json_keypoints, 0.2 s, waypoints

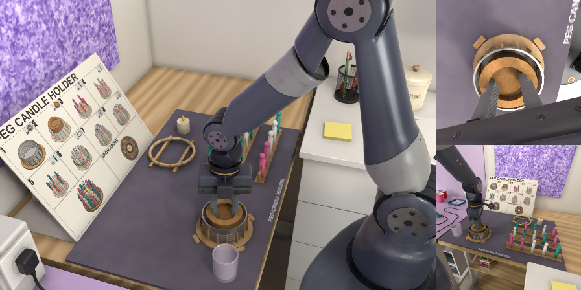R 391 127 867, 1 0 -100, -71 -70 0, 34. Base. Camera -78 623 1567, 56 -57 -60, -72 -70 -1
{"arm": {"points": [389.9, 126.6, 987.2, 409.7, 145.3, 867.3, 371.6, 107.7, 867.1]}, "base": [0.0, 0.0, 0.000]}

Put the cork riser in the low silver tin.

{"arm": {"points": [389.5, 126.4, 969.7, 412.6, 148.3, 849.9, 368.4, 104.7, 849.5]}, "base": [0.2, 0.0, 0.000]}
